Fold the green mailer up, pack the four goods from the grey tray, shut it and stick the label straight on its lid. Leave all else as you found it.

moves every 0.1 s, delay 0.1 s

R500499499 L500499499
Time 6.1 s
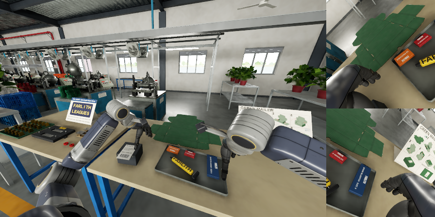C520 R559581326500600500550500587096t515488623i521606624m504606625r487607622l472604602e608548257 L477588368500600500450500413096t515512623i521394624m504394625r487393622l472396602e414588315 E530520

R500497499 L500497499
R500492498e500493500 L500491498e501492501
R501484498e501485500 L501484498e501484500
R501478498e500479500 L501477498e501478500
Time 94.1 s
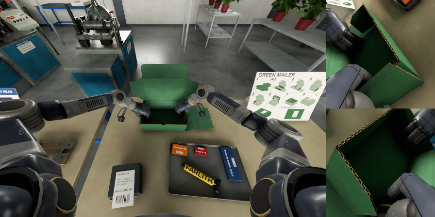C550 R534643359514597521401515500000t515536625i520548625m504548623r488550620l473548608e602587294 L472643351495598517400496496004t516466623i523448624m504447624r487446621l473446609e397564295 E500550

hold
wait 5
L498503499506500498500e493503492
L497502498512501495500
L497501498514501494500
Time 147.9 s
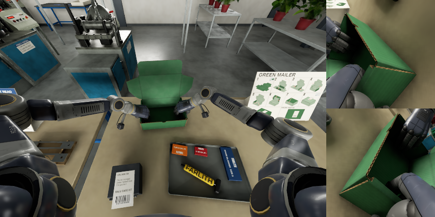C550 R533643356503598518400504498016t515533623i520564624m504565625r487565622l473565609e605584292 L471643351491593536400491498004t514467624i520448624m504449623r488448620l472449609e395557293 E500550

Rr501496499
hold
hold
hold
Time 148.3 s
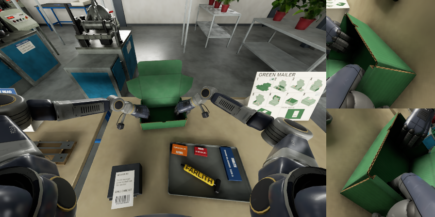C550 R534643356504598518400504498012t515535622i520561624m505563624r488563621l473563609e605584292 L471643351491593536400491498004t514467624i520448624m504449623r488448620l472449609e395557293 E500550

hold
hold
hold
hold
hold
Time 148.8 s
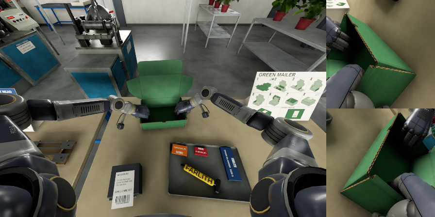C550 R534643356504598518400504498011t515536622i520561624m505562624r488563621l473563609e605584292 L471643351491593536400491498004t514467624i520448624m504449623r488448620l472449609e395557293 E500550

hold
Rt503525489i500490497m500496499r500497499
R498502499500499501500
R499501501500498503500
R499500502499498505500
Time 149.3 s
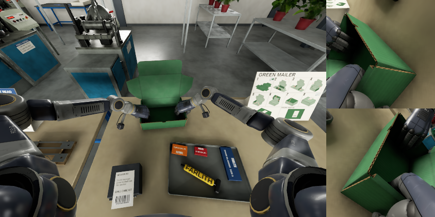C550 R534643357503598518400503497009t515537622i520560624m505562624r487562621l473563609e605584292 L471643351491593536400491498004t514467624i520448624m504449623r488448620l472449609e395557293 E500550

R499498503500497506500t503525489i500488497m500494499r500496499l499499500
R498497503500497505500l499497500
R498497501500499503500t502523489i500488496m500493498r500498500l500496500
R497497500t502524489i500487496m500492497r501497499l501497499
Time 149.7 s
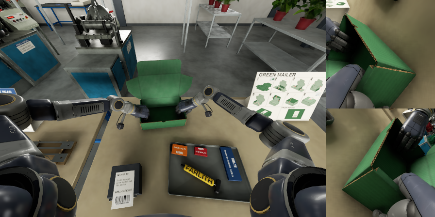C550 R534643358496598517400497493004t516540621i521559624m505560624r487561621l472562610e605586291 L470643351491593536400491498004t514468624i520449624m504450623r488448620l472449609e395557292 E500550

Rm500493497l501497499
R498498500t502525488i499488496
Rl500498500
hold
R498498500503500501500
R499499499508500501500
R499500498512500502500e510506485
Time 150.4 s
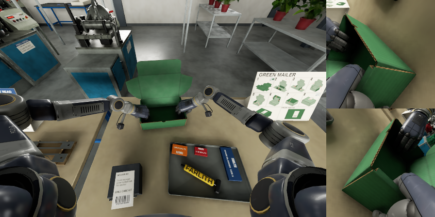C550 R534643358495598520400497493004t516540622i521558625m504559624r488561621l472561610e606588289 L470643351491593536400491498004t514468624i520449624m504450623r488448620l472449609e395557292 E500550

R499500497514500502500l501497499
R499502498512500502500
R499505499507500501500
R499508499
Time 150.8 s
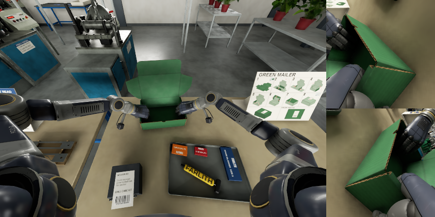C550 R534643358493593535400495492004t515539622i521558625m504559624r488561621l473561609e609590284 L470643351491593536400491498004t514468624i520449624m504450623r488448620l472449609e395557293 E500550

R499511500
R500511500
R500506500t504525489i499487495
R500501500
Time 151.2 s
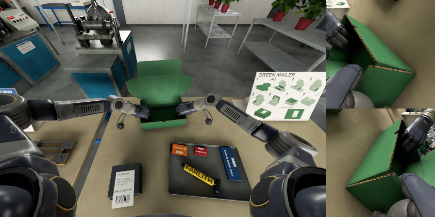C550 R534643358492593537400495492004t515539622i521557624m504559624r488560621l473561609e609591283 L470643352491593537400491498004t514468624i520449624m504450623r488448620l472449609e395557293 E500550

hold
hold
R498499503501499500500 L499501499500497496500
R496498506501498501500 L497500500501494493500
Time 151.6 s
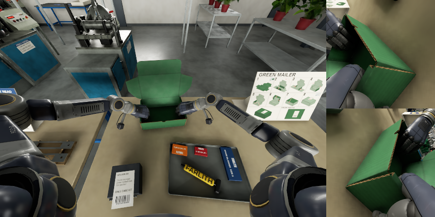C550 R534643358493593536400496492004t515539623i520557624m504559624r488560621l473561609e609590284 L470643351491593536400491497004t514468624i520449624m504450623r488448620l472449609e394558292 E500550

L496499501501492491500t501473489i499517491m501505498
R498498499 L496499501501493491500
R501498487501504500500 L498499496501499494500
R504499477501507500500e515498481 L501499491501504498500
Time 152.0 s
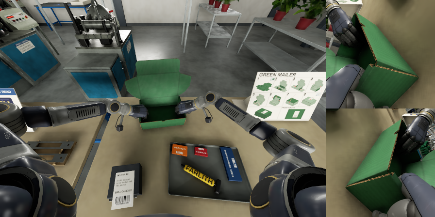C550 R533643359492593536401495490004t515539623i520558624m504559624r488560621l473561609e608591284 L469643351498593537401503488004t514467623i522449624m504448624r488448620l472448609e390562287 E500550

R505499472501508500500 L503499489500507500500t503473489i497518490l501502499
R504499474501507501500 L503500489500507500500
R502500484501505501500t502524488i500486494l500498500 L501500494500504499500
hold
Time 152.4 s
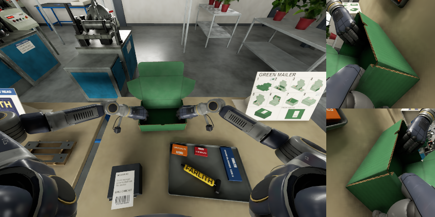C550 R535643348496593537400496500004t515540623i520558625m504559624r488561621l473561609e614590276 L470643348502593538400504496004t514467623i521449624m504448624r488447620l473447609e388566284 E500550

hold
hold
R500500501l500496499 Lt502480493i498513493m500505497l500501500
R499501502 Lt501493498i499505498m500502499r500501500
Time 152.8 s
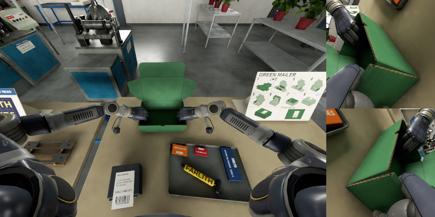C550 R535643347497593537400496502004t515540622i520558625m504559624r488561621l472561610e615590274 L470643347503593537400505498004t514467623i521449624m504448624r488447620l473447609e388567283 E500550

R498502503501499501500 Lt500501500i501499500m500499500r500499500l500499500
R498502504 Lt501502500i503498500m500498500r500498500l500498500
Lt500502500i501497500m500496500r500496500l501498500
R499502501501500500500 Lt500503500i501496500m500496500r500495500l500495500
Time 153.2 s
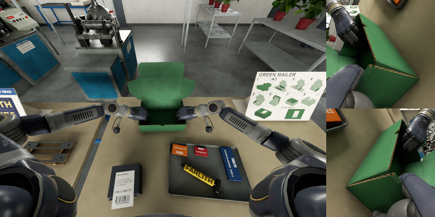C550 R534643349496593537400495500004t515539622i520557624m504559624r488561621l472560610e614591276 L470643347503593537400505497008t513470624i521447624m504447624r488446620l473446609e388567283 E500550

Lt501510500i501485501m500485501r500488501l500487500
Lt502517500i500483501m500486500r500484501l499482501
Lt502511500i500483501m500487500
Lt501503500m500490500r500490500l501490500
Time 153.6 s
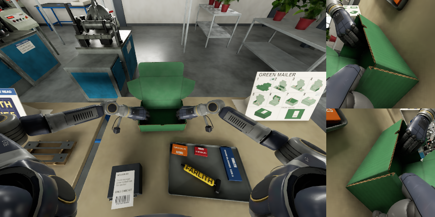C550 R534643349496593537400496500004t515539622i520557624m504559624r488560621l472560610e614591276 L470643347503593537400505497036t514483624i521432625m504432625r488431621l472430610e388567283 E500550

Li500495500m500493501r500494500l500493499
Rl502497499 L500498498t500496501i499500500m500498501r500498500l500497499
L498487496i500501500e498488499
L496474493500499500500t500498500i500501500
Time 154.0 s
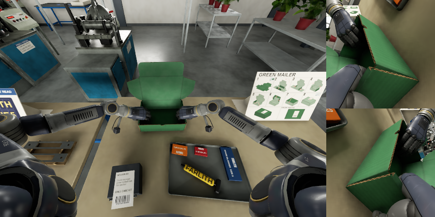C550 R534643349496593537400496500004t515539622i520557624m504559624r488560621l472560610e614591276 L470642347504593537400505497043t515483624i521425625m504425625r488424621l473423609e388567283 E500550

L497465489
Rl500498499e499502500 L499463486499499500500t500495500i500504500m500505500r500504500l500504500e494470492
L499466491495499501500i500505500m500506500r500510500l500505500
L497472498490500501500m500506500r500505500l500505500
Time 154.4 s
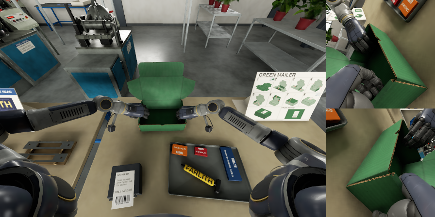C550 R534643349496593537400496500004t515539622i520557624m504559624r488560621l473560609e614591276 L469629343503593537400505496038t515480624i521427625m504427626r488426621l473424609e385556280 E500550

L496482507485500501500t500495500i500505500m500506500r500505500l500505500
L494491514482500501500t500495500i500505500l500505500
L493495517480500501500t500497499i500501500m500501499e518501526
L494495515482500501500t500489497i500505499m500503499r500501500
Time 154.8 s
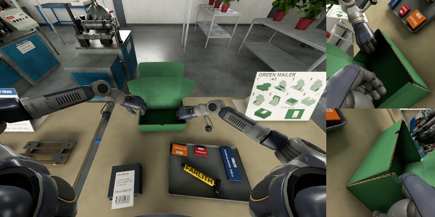C550 R534643349496593537400496500004t515539622i520557624m504559624r488560621l472561609e614591277 L467621345501598517400502495025t515474625i521433625m504435626r488433622l473431609e388553284 E500550

L497496509489499501500t500497500i500501500m500501500
Rt501519492i500489496m500495498r500499500l501499500 L499500502t500493498i500504499m500503499
Rt500506498i500496499m500498500 L499504499t501490497i500506498m500503499
Rt500499500i500501500m500501500r500501500l500501500 L500509499t500504501i500499500m500499500
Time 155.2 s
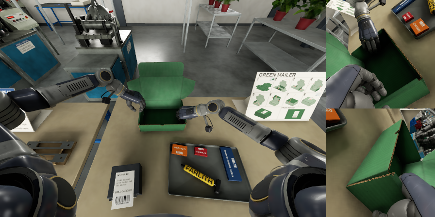C550 R534643349496593537400496500004t515539622i520558624m504559624r488561621l472561609e614590276 L466620348500600500400500494016t515467623i521436625m504437625r488434621l473433609e393553290 E500550

Rt500498500i500502500m500502500r500502500l500502500 L500511499i500497501
Rt500497500i500504500m500504500r500504500 L500511499m500497501
Rt500497500i500505500m500505500r500505500l499505500 L499510499
Rt500485501i500515501m500512500r500510500l500510500 L498511499
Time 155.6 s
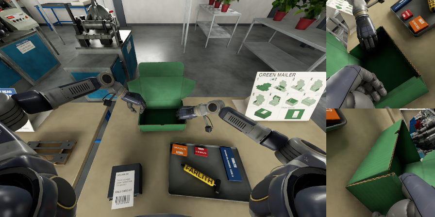C550 R534643349496593538400495501011t515536623i520560624m504562625r488564621l473563609e614591276 L466623348501600500400501494018t515471624i521436625m504439623r488434621l473433609e393556291 E500550

Rt500483501i500520500m500512500r500511501l500511500 L498511499m500495504
Rt500486501i501519500r500509501l500512500 L497510499
Ri501512500m500504501
Ri501499500l500504500 Lm499492506
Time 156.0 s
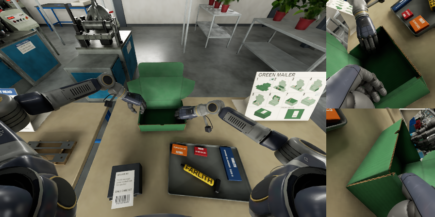C550 R534644350496593538400495501044t515519624i521581625m504575625r488575622l472577609e613591277 L466624349502600501400502494018t515471624i521436625m505441621r488434621l473433609e393556291 E500550

Rt500499500i500494500m500501500 Lm499491506
Ri500493500 L496510499m499490507
Ri500495501 L496513499m499489507
L496516499m499488508
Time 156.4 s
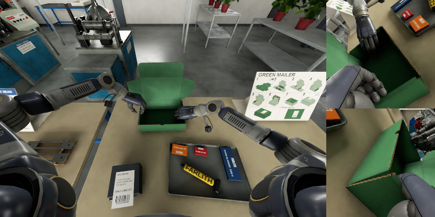C550 R534643350496593538400495501044t515518624i521578625m504576625r488576622l473579609e613591277 L466624349502600501400502494018t515471624i521436625m504440621r488434621l473433609e393557291 E500550

L496516499m499487509
Lm499485509
Re500502499 L495511499m499484510e503499503
R500500499 L495507499
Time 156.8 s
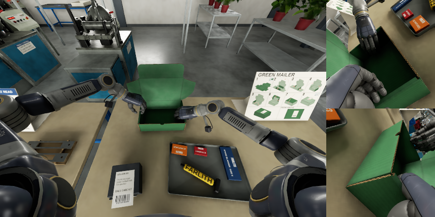C550 R534643350496592538400495501043t515518624i521577626m504576625r488576622l473579609e613591277 L466624349502600501400502494018t515471624i521436625m504441620r488434621l473433609e393556292 E500550

R500490496i500498499 L496507499m499483509
R500477492i500497499r499499500l500498500e508486499 Lm498481509
R500466487t501504500i500497500m500499500e511480498
R500461485499500500500t500503500m500497500r500496500l500498500e510479498 Lm498481508
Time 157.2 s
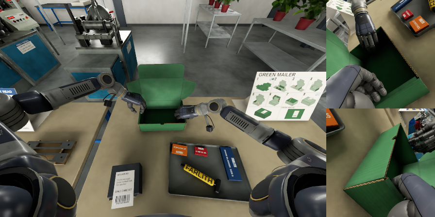C550 R534638348496592538400495501042t515518624i521574625m504576625r488576622l473579609e615588276 L466623349502600501400502494019t515471624i521436625m504439623r488434621l473433609e393555291 E500550

R501463490495500500500t500510500i500496500m500489500r500494500l500490500e506479504
R502470497491500499500t500504500i500495500e501479512 Lm499481507
R504481507485500498500t500503500i500495500m500495500r500494500l500496500e494481522 Lm499481507
R505491514481500498500t500503500i500495500m500498500r500495500l500498500e487484529 Lm499480507
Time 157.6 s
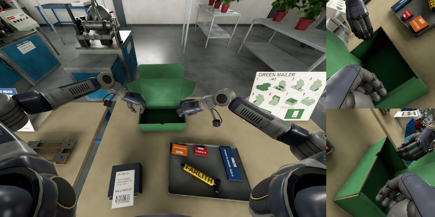C550 R535623344497595532400496501028t515525624i521570625m504567625r487570622l473570609e618579278 L466623349502600501400502494019t515471624i521436625m504438624r488434621l473433609e393555292 E500550

R506495518480500498500m500499500e482486532
R506495517481500498500t500501500i500499500m500500501l500498500e481487529 Lm499479507
R503496510488500499500t501507498i500496499m500497499
R501500504t500501500i500499500m500499500 Lm498478507
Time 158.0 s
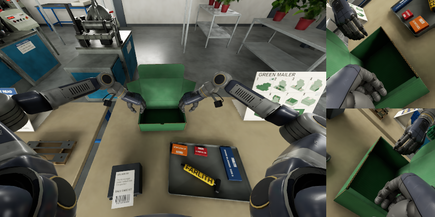C550 R537620349499600503400499502023t515528624i521565625m504565625r487565622l473568609e611573290 L466623349502600501400502494019t515471624i521436625m504438624r488434621l473433609e393555291 E500550

R500505500t500504499i500498499m500498499
R500509500t500508498i500496499m500498499 Lm498478507
R500511500t500499501i500502501m500501501 Lm498477507
R500511501i500503501m500502501
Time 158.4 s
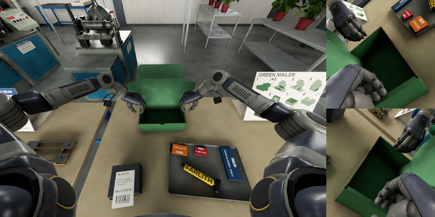C550 R538622350500600500400500501015t515533623i521562624m504563625r487565622l473567609e610573292 L466623349502600501400502494020t515471624i521436625m504437624r488434621l473433609e393555291 E500550

R500510501m500502501
R501514501
R502517501i500506502 L500511500498501502500m499477506
R503519501i500508503m500504502
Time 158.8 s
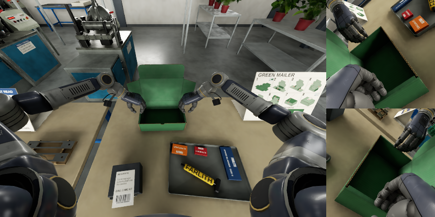C550 R537624350498600500400498502016t515530624i521559623m504562624r487565622l473567609e610575292 L466623349502600501400502494020t515471624i521436625m504436625r488434621l473433609e393556292 E500550

R503519501i500510504m500506503
Ri500511504m500507503 Lm499478506
R504515501i500513504m499508503
R504511501i500514505m499509504 Lm499479506
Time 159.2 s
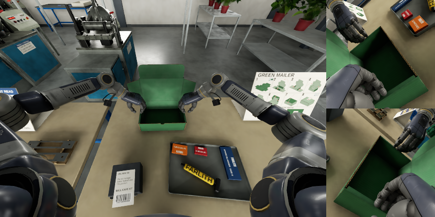C550 R537624351497600500400497502015t515529625i521558623m504561623r487565622l473567609e610576293 L466623350501600501400501494021t515471624i521436625m504435625r488434621l473433609e394556293 E500550

R503511501i500515505m499509504
Ri501515504m500508503
hold
Ri501515503
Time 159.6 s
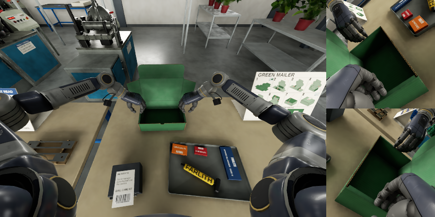C550 R537623350498600500400498502018t515529625i521561625m504564625r487565622l473567609e610576292 L465623350501600501400501494021t515471624i521436625m504436624r488434621l473433609e393556292 E500550

R501512500i501516502 Lm499479507
R500506500e500495502
R500501501i500516502
R497499503i500514502 Lm498479507
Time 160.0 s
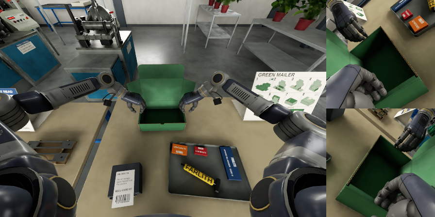C550 R538623350499600500400499502022t515529625i521566626m504567626r487565622l473567609e610575292 L465623349501600501400501494020t515471624i521436625m504436624r488434621l473433609e393555292 E500550

R495500505500499499500i500509501
R497503504i500492499m499502501
R499507502i500488498m500497499 Lm498478507
R500510500m500495499 L499514500
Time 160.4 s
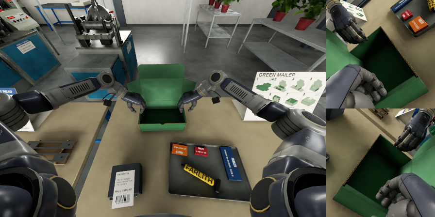C550 R537624351500600500400500501025t515529625i521570626m504570627r487565621l473567609e609574293 L466623349501600500400501494020t515471624i521436625m504436624r488434621l473433609e394555292 E500550

R500512500i500495499m500495498 L498517500
R502516500m500496499 L498520501499499502500
R503519500i500498500m500497499r500503502 L497522502
hold
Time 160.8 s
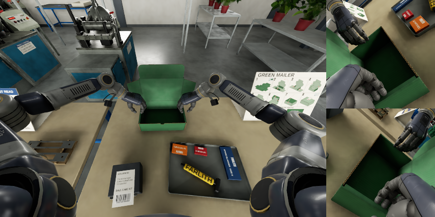C550 R536625352498600502400498501021t515529625i521565625m504565625r488562619l473567609e608576294 L466624350503600501400503494020t515471624i521436625m504436623r488434621l473433609e394557293 E500550

Rr500506504
R505510501r500507505 L497515502m498479508
R505505501r500508505 L496510502
R504504501i499498500r500508505 L497509502i500500501m498480508
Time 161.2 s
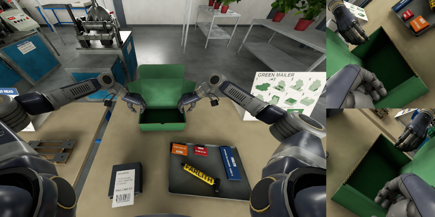C550 R536625352498600502400498501021t515529625i521566626m504566626r488562620l473567609e609576293 L466623350502600501400502494022t515471624i521435625m504434624r488434621l473433609e393557292 E500550

Ri499498499m501497499
Rr499508504 L499511501m498483506
Ri500497499r499509504 Li500500499
R502506500 L499507501499499502500t500504500i500496499m498479505r500496500l500496500
R502503500r499510504 L497487501500496500500t500508500i500491499m498474504r500493500l500492500e495488493
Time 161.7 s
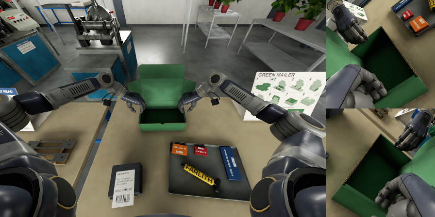C550 R536624352499600502400499501021t515529625i521565625m504566626r488563621l473567609e609576293 L465623350502600500400502494022t515471624i521435626m504434625r488434621l473433609e393556292 E500550

R502500500 L495464500502492496500t500507500i500493500m498474504e489478484
R501497499m500496499r499509503 L490454497504486491500m501502498
R500491496r500497498 L486457492505480488500m502516497
R501492496i500501500m499501500r500494497e502493500 L483462490506477486500m502517496e475495453
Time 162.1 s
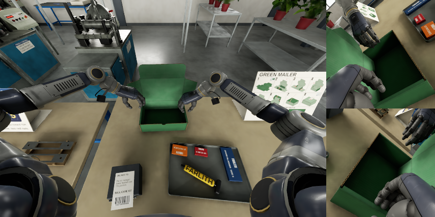C550 R536623350500600500400500501018t515529625i521563625m505562625r487572625l473567609e609574291 L462609348510599505403511478043t515479624i521428625m503414629r488428622l473425609e385549277 E500550

R504497498 L484464492506477485500e480495454
R503503500m500503501r500497499 L486466495504477485500e485497458
R502507500 L489468499501477484500e491494466
R501508499i500501500 L493470505496479483500e496494480
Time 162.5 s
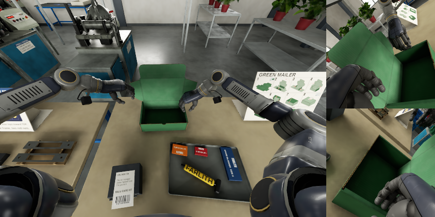C550 R538622351500600500400500501020t515529625i521564625m504564625r487566622l473567609e610573292 L457595347526595518418531451037t515479624i521428625m504427625r488427622l473425609e379547263 E500550

R500507499 L497472511491481483500e499500495
L502476516487483483500e502501508
R501503500 L505480519484485482500e503501514
L506482521483487482500e504503518
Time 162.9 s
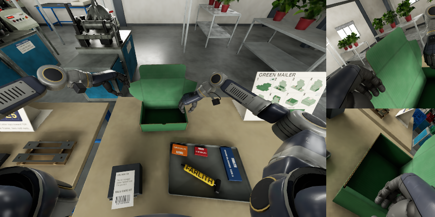C550 R538625351500600500400500501021t515529625i521565625m504565626r487565622l473567609e609574292 L456581352546587515450540424037t515479624i521428625m504427625r488427622l473425609e379546260 E500550

Rm499499500 L507483521483488482500e505504520
R500500498 L507483520483488482500e506503520
Rm500499499 L507483520483487483500e507499519
Rm500499499 L507483520483487483500e507500518
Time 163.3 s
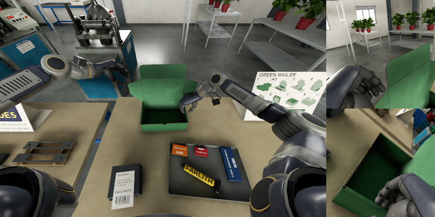C550 R538625350500600500400500501021t515529625i521565625m504565626r487565622l473567609e609574292 L459574360564576505472530409037t515479624i521428625m504427625r488427622l473425609e380547266 E500550

L507483520483487482500e507499517
L507483520482487482500e508500518
L507484518483488484500e508500517
L505490511490493490500e505500510
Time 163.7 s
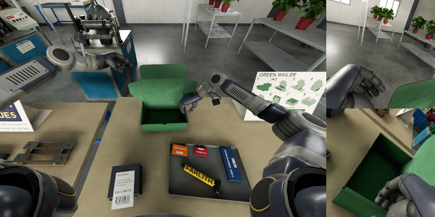C550 R538625350500600500400500501021t515529625i521565625m504565625r487565622l473567609e609574292 L463566369582558501496508400037t515479624i521428625m504427625r488427622l473425609e383546273 E500550

hold
hold
Rm501500501
L500500498500500500500
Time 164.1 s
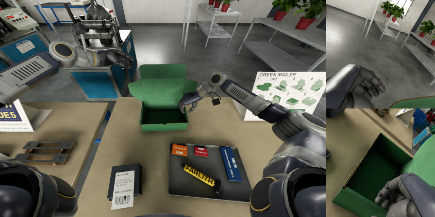C550 R538625350500600500400500501021t515529625i521565625m504565625r487565622l473567609e609574291 L464563372587550502502500400037t515479624i521428625m504427625r488427622l473425609e384545275 E500550

hold
R500497500 L505502500499499500500
R499490502500499500500 L514507502498498500500
R501487503500498500500 L522510502t500496500i500504500m500505500r500505500l500505500
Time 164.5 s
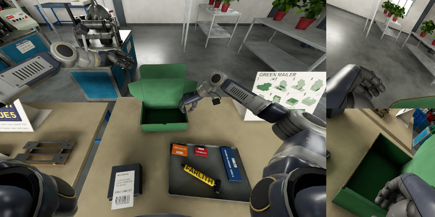C550 R538624351500600500400500501021t515529625i521565625m505565626r487565622l473567609e609574292 L465564373587550502503498400037t515479624i521428625m504427625r488427622l473425609e385545275 E500550

R506490502 L524511501499499500500e507501513
R508497500 L523511500t500496500i500504500e507506514
R505504499 L522511499t500493499i500503500e507506513
R501510499 L517509499t500497500m500503500r500503500l500503500
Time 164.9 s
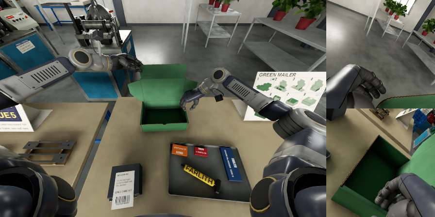C550 R540621352500600500400500499021t515529625i521565625m505565626r487565622l473567609e609573292 L475569373587550502505497400028t515475624i521432625m504432625r488432622l473430609e387545280 E500550

R500512499 Lt500496500i500504500m500505500r500505500l500505500
R501510499m499501500 Lt500497500i500504500l500505500
L500500500t500496500i500504500m500505500r500505500l500505500
Rm499504503 Lt500496500i500504500m500505500r500505500l500505500
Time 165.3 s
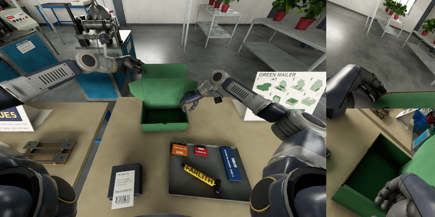C550 R539624352499600500400499499019t515529625i521565625m504561622r487565622l473567609e609575292 L479571374587550503505497400017t515469624i521437625m504437625r488438622l473435609e389545283 E500550

Rm499505504 Lt500497500i500504500m500505500r500505500l500505500
Rm499506504 Lt500496500i500504500m500505500r500505500l500505500
Rm500507505 Lt500496500i500505500m500505500r500505500l500505500
Rm500508505 Lt500496500i500505500m500505500r500505500l500505500
